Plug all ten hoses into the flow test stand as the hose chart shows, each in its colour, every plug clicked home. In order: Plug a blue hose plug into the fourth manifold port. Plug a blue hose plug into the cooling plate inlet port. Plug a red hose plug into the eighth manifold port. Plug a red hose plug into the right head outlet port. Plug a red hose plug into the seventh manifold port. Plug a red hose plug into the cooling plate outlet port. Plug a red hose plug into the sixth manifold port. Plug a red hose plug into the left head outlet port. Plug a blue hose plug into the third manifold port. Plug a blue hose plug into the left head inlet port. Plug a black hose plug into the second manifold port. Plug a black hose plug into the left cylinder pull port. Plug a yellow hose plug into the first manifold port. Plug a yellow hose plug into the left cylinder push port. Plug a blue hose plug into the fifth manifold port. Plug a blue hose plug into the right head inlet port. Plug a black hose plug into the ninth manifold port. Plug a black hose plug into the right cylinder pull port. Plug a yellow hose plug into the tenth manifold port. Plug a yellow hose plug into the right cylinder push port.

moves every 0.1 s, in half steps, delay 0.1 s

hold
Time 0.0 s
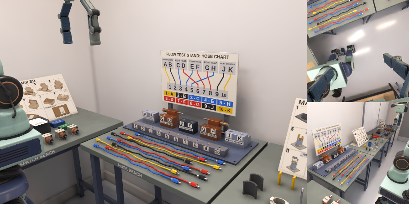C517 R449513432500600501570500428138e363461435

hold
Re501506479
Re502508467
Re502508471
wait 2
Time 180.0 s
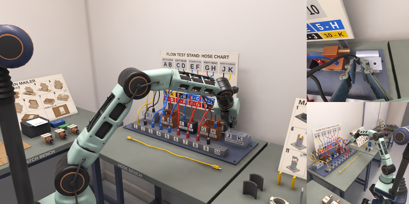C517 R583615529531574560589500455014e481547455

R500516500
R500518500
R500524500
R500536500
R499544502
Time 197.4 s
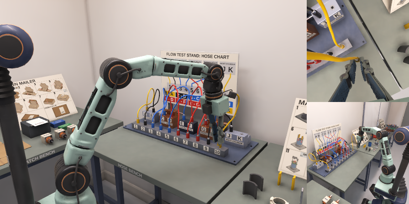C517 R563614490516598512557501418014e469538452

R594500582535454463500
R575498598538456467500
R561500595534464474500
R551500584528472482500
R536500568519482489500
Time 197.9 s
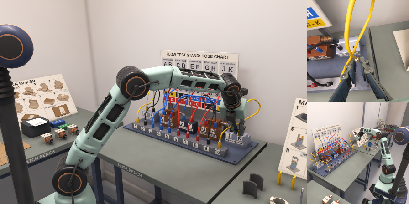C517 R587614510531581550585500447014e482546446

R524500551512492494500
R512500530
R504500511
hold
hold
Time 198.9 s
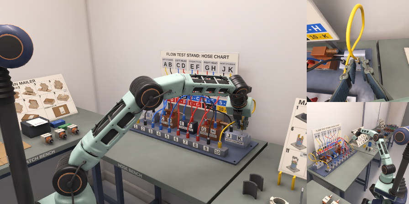C517 R593613521527578556589501455014e492555450

R502502501483500512500
R502502501486500511500
R502504501492500507500
R499510502496500503500
R500508500
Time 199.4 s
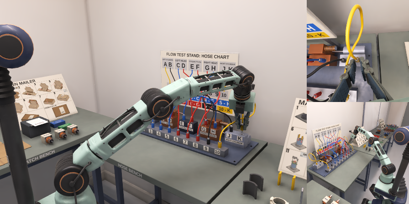C517 R593614521518588544589505455014e499567459

R500508500
R500512500
R500514500
R500510500
hold
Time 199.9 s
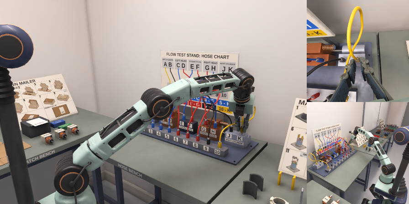C517 R593617521518588544589504454014e499566459

hold
R500520500
R499536502
R499544502
R499552502
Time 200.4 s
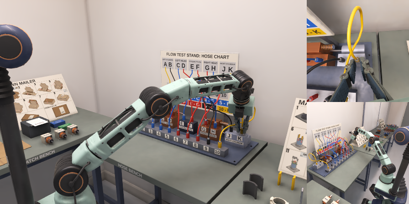C517 R593618521520587545589504454014e498565458

R499550502
R500542500
R499524502
R499506502
R499496502
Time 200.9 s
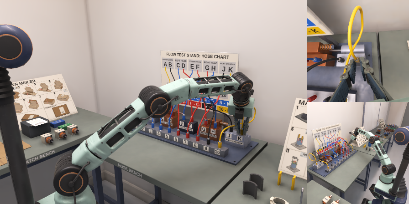C517 R593619521519587545589504454014e498565458

R497490501
R497492501
R498496499
R498498499
hold
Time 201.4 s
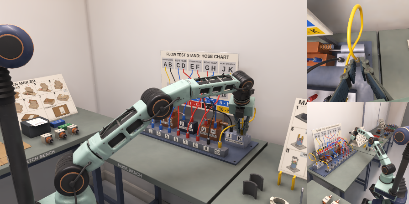C517 R593619521518588544589504454014e499566459

hold
R498498499500500500510
R498498499500500500508
hold
R500500500
R496486494
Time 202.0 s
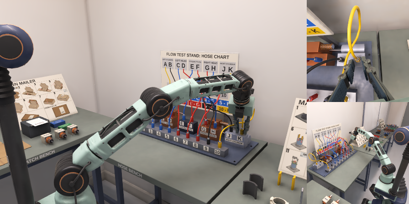C517 R593619521518588544589504454022e498566459

R492462480
R482436458
R472420438
R458416420499500502537
R446426408495500502500
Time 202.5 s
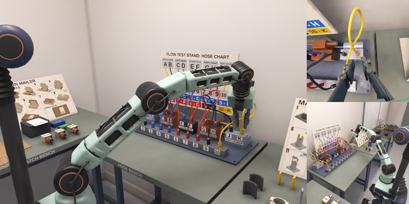C517 R588604510519588544589504454022e491554451

R440440403489500504500
R431450399484498506500
R433464404481498507500
R437472415481500507500
R448480431484500506500
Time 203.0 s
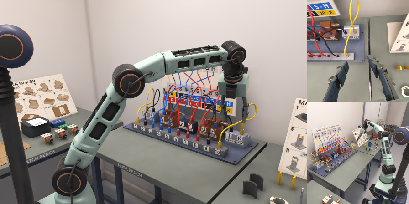C517 R572590486517592535589501454059e476541443

R460484445487500505500
R475492464491500505500
R492498485
R499502497
hold
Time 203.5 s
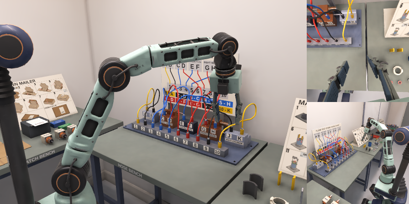C517 R563586474514595526589500454059e468536440

hold
hold
hold
hold
hold
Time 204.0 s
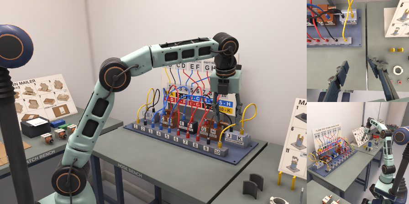C517 R563586474513596526589500454059e468536441

hold
hold
hold
hold
hold
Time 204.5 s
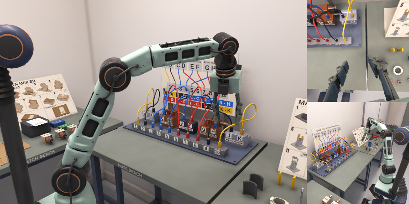C517 R563586474513596526589500454059e469536441

done
